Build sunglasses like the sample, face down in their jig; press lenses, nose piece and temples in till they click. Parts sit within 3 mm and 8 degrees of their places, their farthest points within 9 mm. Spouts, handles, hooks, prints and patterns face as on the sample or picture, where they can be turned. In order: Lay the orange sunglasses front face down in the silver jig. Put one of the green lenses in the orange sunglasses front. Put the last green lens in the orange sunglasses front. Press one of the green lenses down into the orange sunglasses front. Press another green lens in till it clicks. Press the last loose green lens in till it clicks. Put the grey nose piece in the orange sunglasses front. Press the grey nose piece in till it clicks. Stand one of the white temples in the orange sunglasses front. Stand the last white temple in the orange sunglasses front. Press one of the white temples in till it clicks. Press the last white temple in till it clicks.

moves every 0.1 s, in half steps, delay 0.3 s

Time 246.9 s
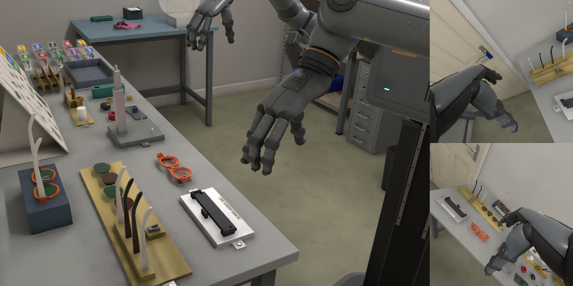C527 R502567535499600500424499435096t517487622i529606624m506607625r482607621e577570598 L529579407500600500576500565096t517513622i529394623m506393625r482393621e626539378

hold
Rm500498500
Rm500481499r501490501
Rm500456486r504458495
Ri500499500m500445464r505437468
Rm500458457r504448448
Rm500481469r501476454
Rr500496476
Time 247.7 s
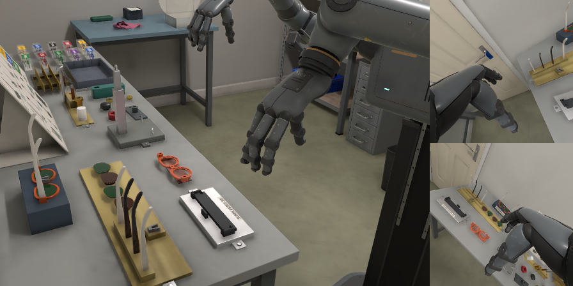C527 R502567535499600500424499435080t517487622i529606624m506563610r486564614e577570598 L529579407500600500576500565096t517513622i529394623m506393625r482393621e626539378

Rm500498493r500500492
Ri500499501m500500495
R496510495t500506502i499489502
R490524488500504500500t500511502i498484500
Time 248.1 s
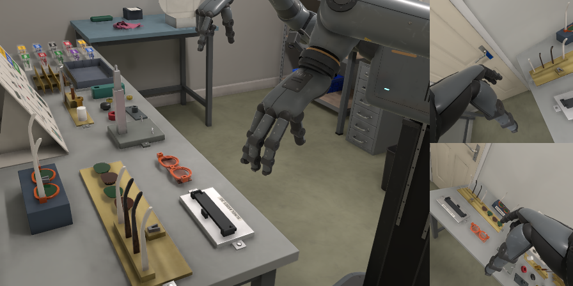C527 R502567535499600500424499435071t517487622i529605624m506544579r487540569e577570598 L529579407500600500576500565096t517513622i529394623m506393625r482393621e626539378

R480544481500506500500t500512502
R471564473502508499500t500511499i499490492
R466580464502510499500t500510494i499489486
R463586461500512500500t500510490i499489486
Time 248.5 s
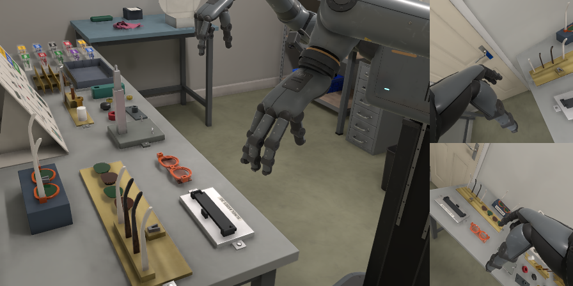C527 R501570533499600500423499437056t517495624i528591625m506544575r487540567e577570598 L529579407500600500576500565096t517513622i529394623m506393625r482393621e626539378

R461588461500512500500t500512485i499490491e483480499
R461588461500512500500t500511488i499490497
R461590461500512500500t500510493i499489500
R459590462500512500500t500510498i499495500
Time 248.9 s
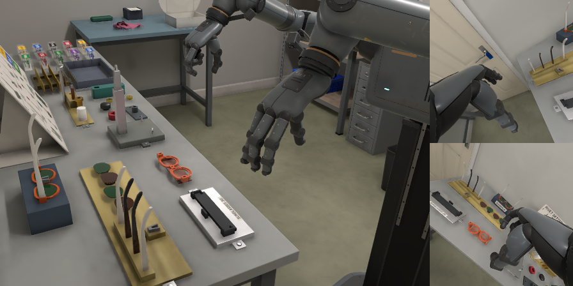C527 R492590524501600501417501444032t517511614i527576609m506544575r487540567e574567598 L529579407500600500576500565096t517513622i529394623m506393625r482393621e626539378

R459590462500512500500t500511500i499495500
R461588461500512500500t500501500i500498499
R461588461500512500500t501503498i500492497m500500497r500500498e438470468 Le500500500
R461588461500512500500t500499500i500498500m500499500r500500499
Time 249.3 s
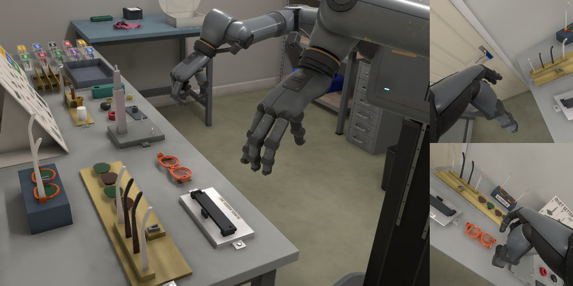C527 R483609516502600501413503451015t517524608i526567609m506544575r487540567e565562595 L529579407500600500576500565096t517513622i529394623m506393625r482393621e626539378

R463584467501512502500t500503500
R465580475501510502500t499503501r500500501
R475568480t500504499i500496499m500500499r500501500
R488550487498504501500t501509497i499491496m500500497r500500497
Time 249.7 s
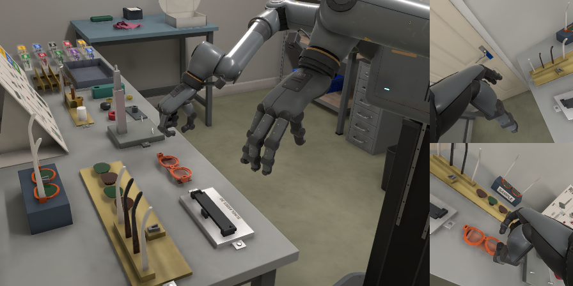C527 R476626508504600502410504458011t518526607i525562608m506544574r487540566e554557589 L529579407499600500576500565096t517513622i529394623m506393625r482393621e626539378

R498532494t500501500i500499500m500501500r500500501
R500518500i501505502r500500501
R500508500r500500502
R500504500m500500501
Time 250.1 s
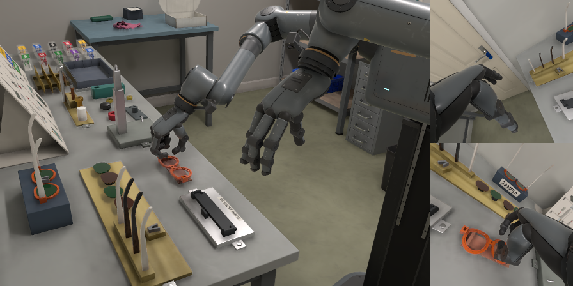C527 R472639504504600501408504462002t518532606i525557606m506543573r487540565e547564583 L529579407500600500576500565096t517513622i529394623m506393625r482393621e626539378

Ri500501500
R500500500
hold
hold
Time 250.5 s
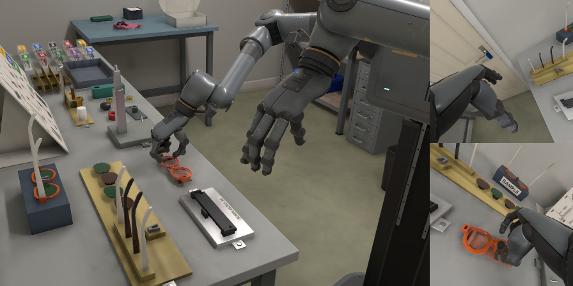C527 R472641504503600501408504462008t517529608i525564609m506544575r487540567e547567583 L529579407500600500576500565096t517513622i529394623m506393625r482393621e626539378

R502502499
R503512497501498502500
R505522496
R505524496
R504522499
R502512499
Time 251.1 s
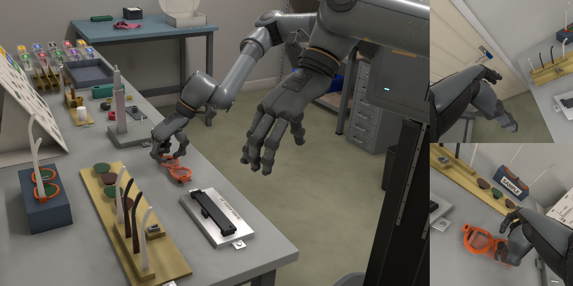C527 R473643504502600501408503461008t517529608i525564609m506544575r487540567e547570582 L529579407500600500576500565096t517513622i529394623m506393625r482393621e626539378

R500504500
hold
hold
Rt500503500i500497500
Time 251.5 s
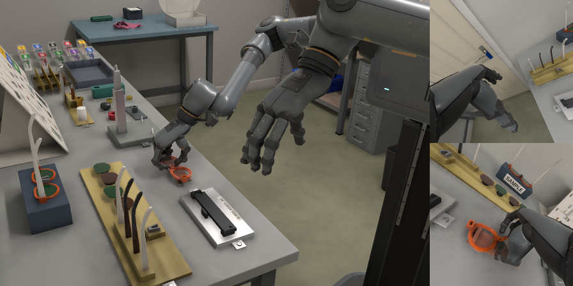C527 R473647504502600501408503461008t517529608i525564609m506544575r487540567e548572582 L529579407500600500576500565096t517513622i529394623m506393625r482393621e626539378

Rt500505500i499495500
hold
Rt500503500i499495500
Rt500502500i499495500
Rt500502500i499495500
Rt500503500i499495500
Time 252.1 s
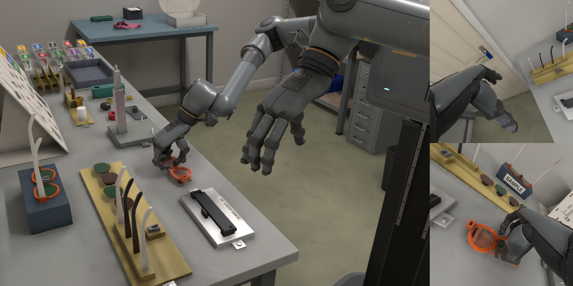C527 R473647504502600501408503461002t517533608i525559609m506544575r487540567e548572582 L529579407500600500576500565096t517513622i529394623m506393625r482393621e626539378

Rt500500499i500499499
Rt501503498i500497497m500500499r500500499
Rt502505497i500495496m500500497r500500497
R500498500t501506497
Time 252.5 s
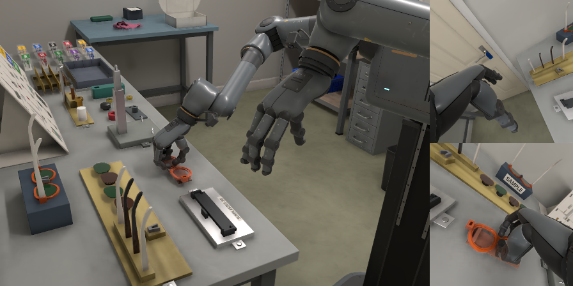C527 R473646504502600501408503461000t517534608i525555610m506544575r487540567e548572582 L529579407500600500576500565096t517513622i529394623m506393625r482393621e626539378

R500486500t501507497i499493497m500500497r500500497
R501474498m500500497r500500497
R507468488m500500497r500500497
R515468473m500500497r500500497
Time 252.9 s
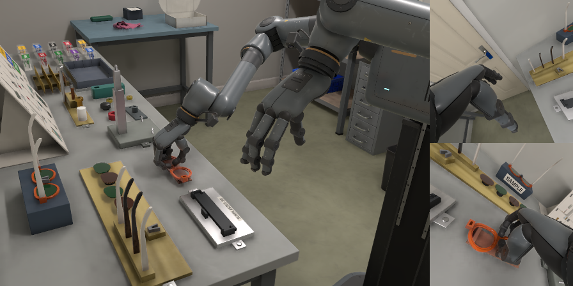C527 R473646504503600501408503461000t517534608i525555609m506544572r487540564e548571582 L529579407500600500576500565096t517513622i529394623m506393625r482393621e626539378

R527468450
R538472430500502500500m500500497r500501497
R544484418500504500500
R547494413500506500500
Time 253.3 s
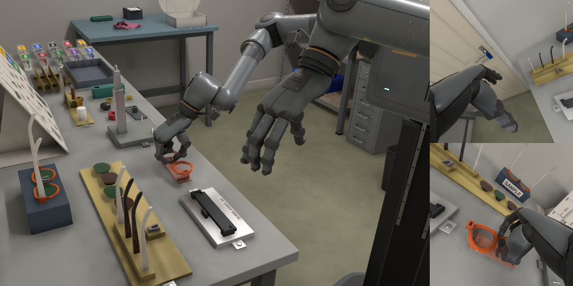C527 R475640500502600501408503461000t517534608i525555610m506544569r487540560e546570581 L529579407500600500576500565096t517513622i529394623m506393625r482393621e626539378

R549500412i500494496m500500497r500501498e475554451
R550500410499504498500e475552445
R550500410499504498500e477554436
R549500412500504500500e479552431
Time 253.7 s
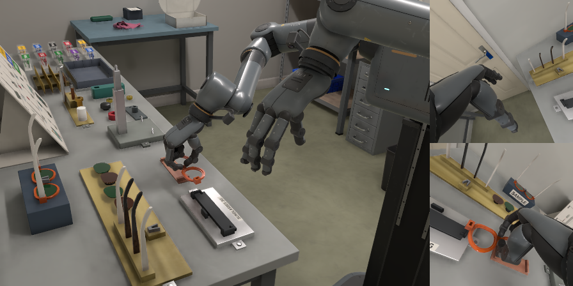C527 R484637484502600501407503464000t517534608i525555610m506544566r487541558e543577576 L529579407500600500576500565096t517513622i529394623m506393625r482393621e626539378

R545500420500504500500e482546432
R540502430500504500500e486536438
R527506450
R515512473
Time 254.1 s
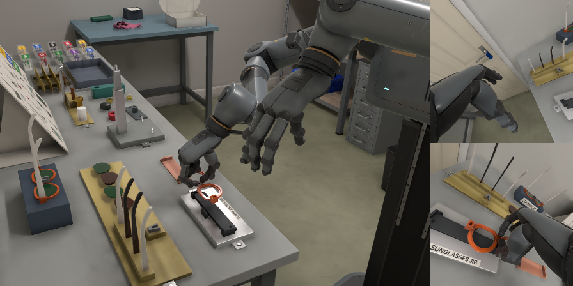C527 R495637465503600501406503467000t517534608i525555610m506544564r487542556e538589562 L529579407500600500576500565096t517513622i529394623m506393625r482393621e626539378

R507514489498502499500
R501510498
R500506500500500500500
hold
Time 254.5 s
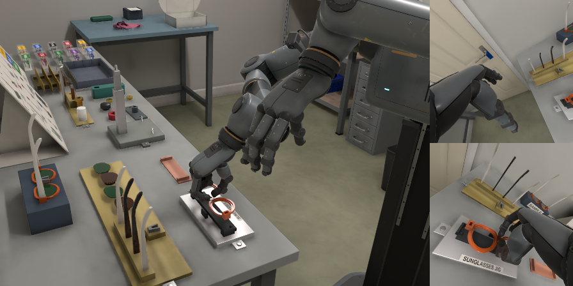C527 R501639453503600501405503469000t517534608i525555610m506544564r487542556e537595552 L529579406500600500576500565096t517513622i529394623m506393625r482393621e626539378

hold
hold
hold
R501508502497500503500
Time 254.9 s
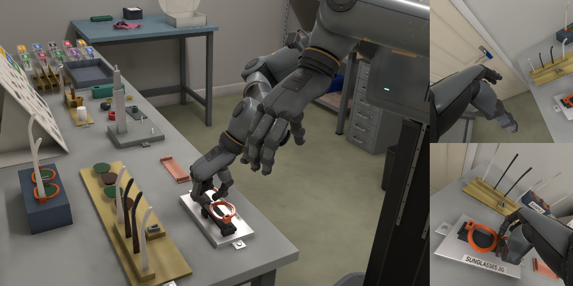C527 R501640453503600501405503469000t517534608i525555610m506544564r487542556e537596551 L529579406500600500576500565096t517513622i529394623m506393625r482393621e626539378

R502516499493500504500
R502518499493500504500
R502514499
R502512501
R501512502
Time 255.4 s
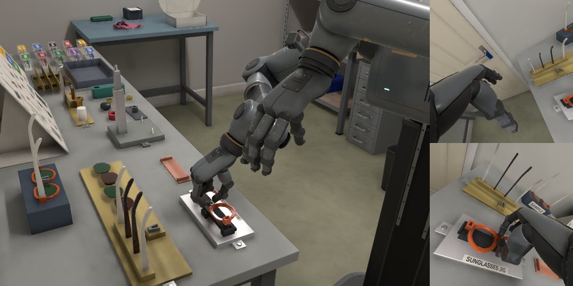C527 R501641453502600499405501469000t517534608i525555610m506544564r487542556e538597553 L529579407500600500576500565096t517513622i529394623m506393625r482393621e626539378

R500508500
hold
hold
hold
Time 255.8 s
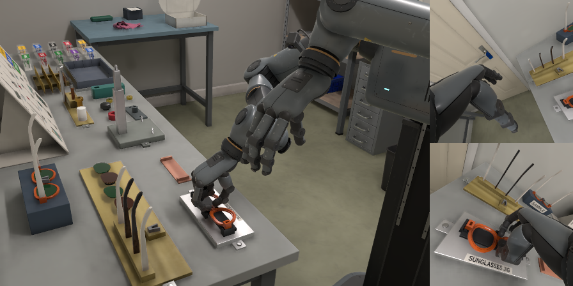C527 R501644453501600497405500469000t517534608i525555610m506544564r487542556e539598553 L529579407500600500576500565096t517513622i529394623m506393625r482393621e626539378

Rt501503499i500496498
R500498500t501500500i500499500
R500494500t500499500i500501500
R500488500t500498500i500502500
R498472501t499497500i500503500
R490460503t500492501i501509500m500499505r500499504
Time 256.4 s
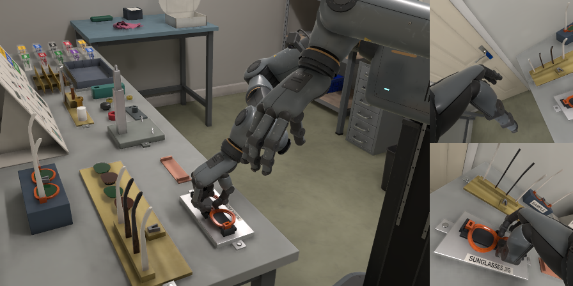C527 R501644453501600497405500469000t517534608i525555610m506544564r487542556e539598553 L529579407500600500576500565096t517513622i529394623m506393625r482393621e626539378

R462466511500494500500t500489500i501514499m500499507r500499505
R431482521502488499500t501486500i502517499m500499507r500499505
R408492527502486501500t500488501i501514500m500501506r500499506e484460517
R398496530501484502500t500493500m500501504r500499505
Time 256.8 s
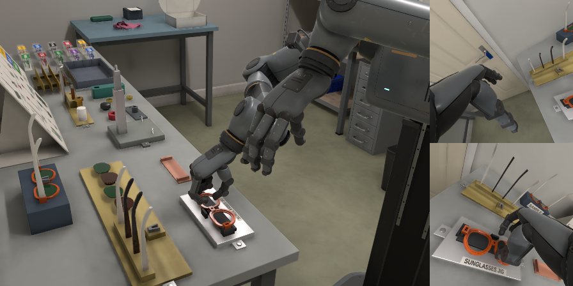C527 R498638454501600497406500467010t517526608i525563609m506543568r487541559e537595554 L529579406500600500576500565096t517513622i529394623m506393625r482393621e626539378

R395496531500482500500i500504500m500501503r500500504
R395496531500482500500
R395496531501484502500
R395498533502484501500
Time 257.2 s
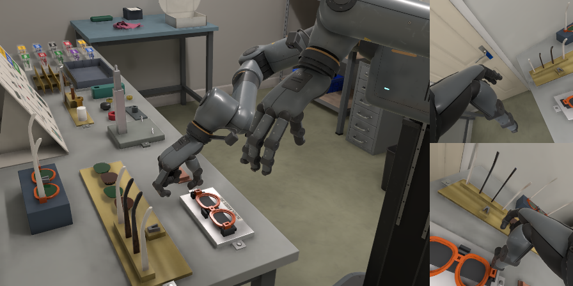C527 R480637459501600498409500458028t517516609i527577609m506544574r487540565e535588556 L529579407500600500576500565096t517513622i529394623m506393625r482393621e626538378

R395498533502484501500
R400498530501484502500
R421506523501486502500
R444514517501490502500
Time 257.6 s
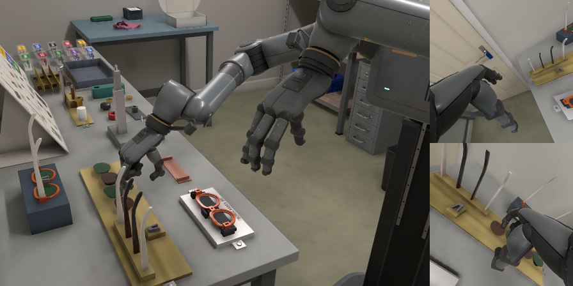C527 R454636467501600500417501445029t517515608i527578609m506544574r487541566e530582552 L529579407500600500576500565096t517513622i529394623m506393625r482393621e626539378

R471518509
R488516503
R498512501
R501506502
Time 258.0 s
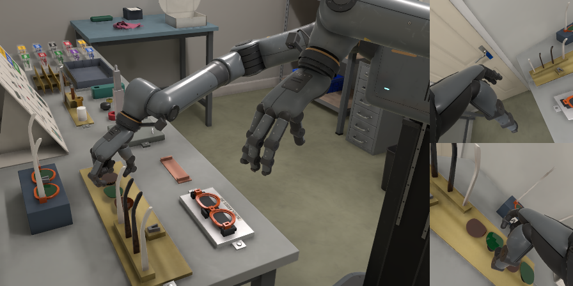C527 R441638470500600500421500439029t517515608i527578609m506544574r487541566e527581546 L529579407500600500576500565096t517513622i529394623m506393625r482393621e626539378

hold
R502500499
hold
hold
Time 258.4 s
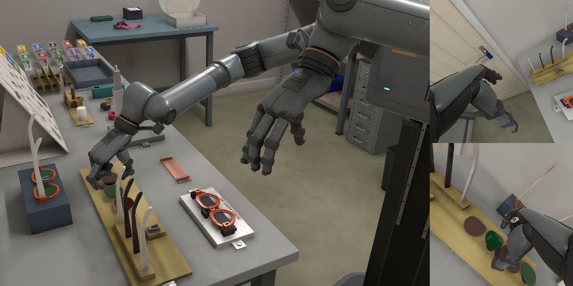C527 R440640471500600500421500439029t517515608i527578609m506544574r487541566e527582545 L529579407500600500576500565096t517513622i529394623m506393625r482393621e626539378

R500512500500498500500
R502524499
R502528499499498498500
R500522500
R500512500
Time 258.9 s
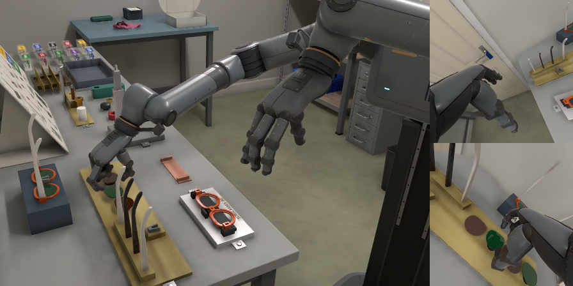C527 R440643471500600500421500438029t517515608i527578609m506544574r487541566e527583544 L529579407500600500576500565096t517513622i529394623m506393625r482393621e626539378

hold
hold
hold
Rt500505500i499495500
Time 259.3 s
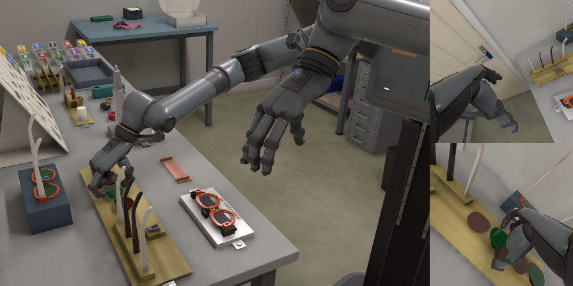C527 R440646471501600500422500438029t517515608i527578609m506544574r487541566e527584543 L529579407500600500576500565096t517513622i529394623m506393625r482393621e626539378

hold
Ri499495500
Rt500503500i499495500
Rt501498499i500499499
Rt501501499i500497499m500500499r500500499
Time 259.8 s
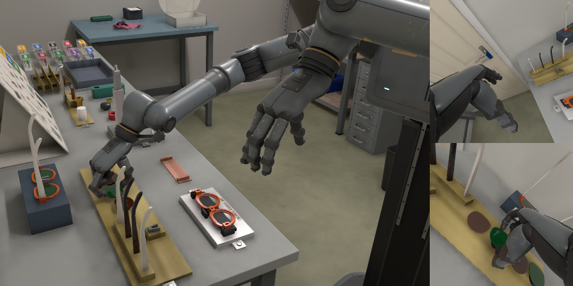C527 R440646471501600500422500438023t517519608i526573609m506544574r487541566e527584543 L529579407500600500576500565096t517513622i529394623m506393625r482393621e626539378

Rt501503499m500500497r500500497
Rt500504499i500497499
R502492499t500504499i500496499m500500497r500500497
R504480499t500504499m500500497r500500497
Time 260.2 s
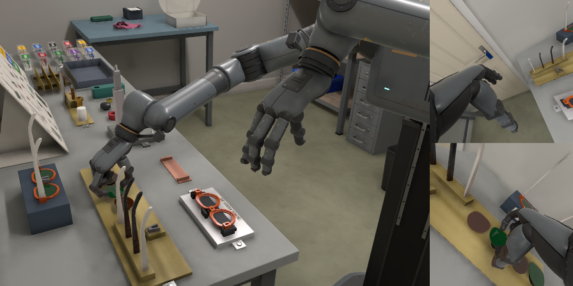C527 R440646471501600500422500438023t517518608i526572609m506544574r487541566e527584543 L529579407500600500576500565096t517513622i529394623m506393625r482393621e626539378

R518470497m500500497
R542466494m500500497r500500497
R568472490500504500500e513486552
R592484487500508500500m500500497r500501498
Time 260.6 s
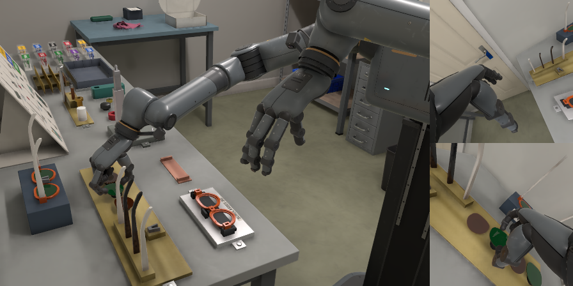C527 R442642470501600500422500438022t517519608i526572609m506544569r487541561e527583546 L529579406500600500576500565096t517513622i529394623m506393625r482393621e626539378

R606498485500510500500
R610500484500510500500
R610502484499510498500
R608500485499510498500
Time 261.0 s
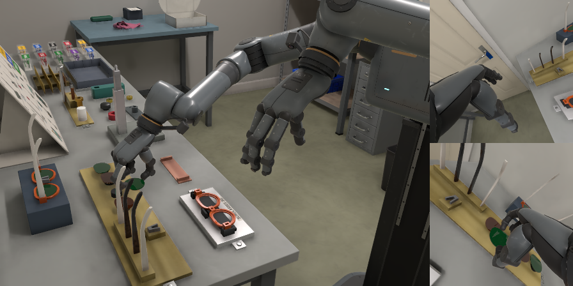C527 R460638468500600500419500442022t517519608i526572609m506544566r487541559e532582557 L529579407500600500576500565096t517513622i529394623m506393625r482393621e626539378

R606500483502510499500
R606500483502510499500
R592504487499508498500
R568508490499506498500
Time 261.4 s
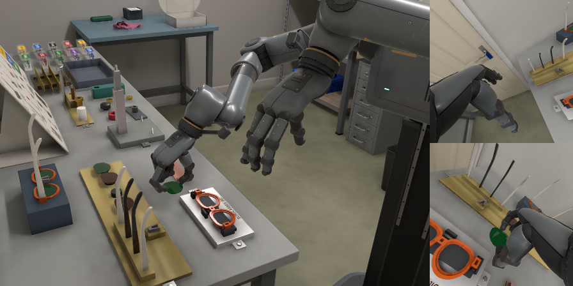C527 R484638465499600500414499448022t517519608i526572609m506544566r487542559e537585564 L529579407500600500576500565096t517513622i529394623m506393625r482393621e626539378

R540512494
R518514497
R504512499e499500498
R500508500e498498499
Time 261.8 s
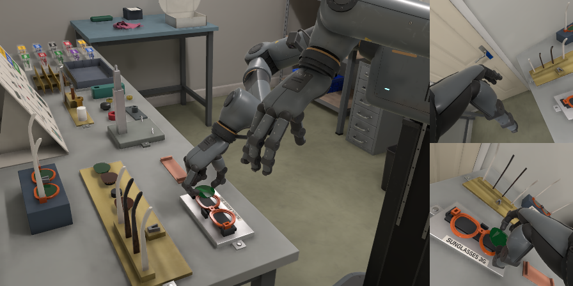C527 R499639463500600500412499453022t517519608i526572609m506544566r487542559e540589565 L529579407500600500576500565096t517513622i529394623m506393625r482393621e626539378

Re498498499
hold
hold
R501506502499508504500
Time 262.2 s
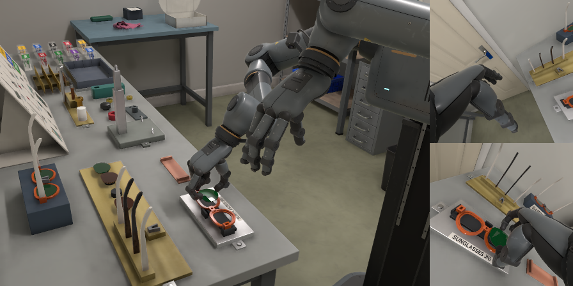C527 R500641463500600500412500453022t517519608i526572609m506544566r487542559e540589564 L529579407500600500576500565096t517513622i529394623m506393625r482393621e626539378

R501512502498514507500
R501516502499512504500
R501512502
hold
